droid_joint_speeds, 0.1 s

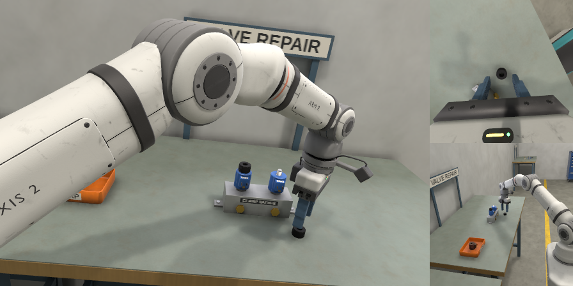R joints 50 57 55 1 68 -105, 525 -542 51, 1 1 -100, -82 57 0, 49. Torso joints 485. Base. Camera -51 -286 443, 92 -7 -38, -3 -99 12

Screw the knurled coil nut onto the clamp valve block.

[0.00, 0.08, 0.09, 0.00, -0.18, 0.00, 0.62, 0.001, 0.000, 0.000, 0.00]
